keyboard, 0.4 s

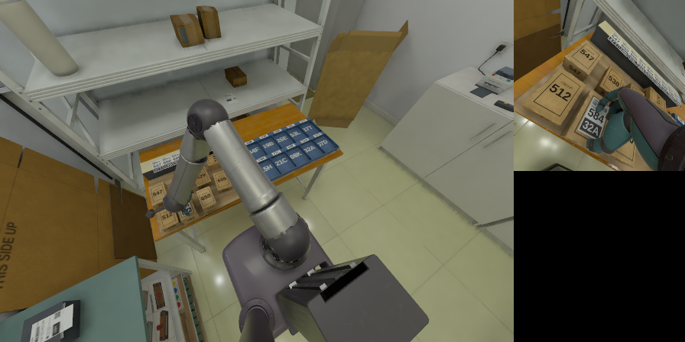R -348 789 319, 6 99 -11, -49 12 86, 37, tips 12 4 124, 21 69 122, 7 44 74, -9 40 66, -21 39 59. Base. Camera 1618, 0 83 56, 100 0 0

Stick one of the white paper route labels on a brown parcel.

> x5 index -4 -14 0
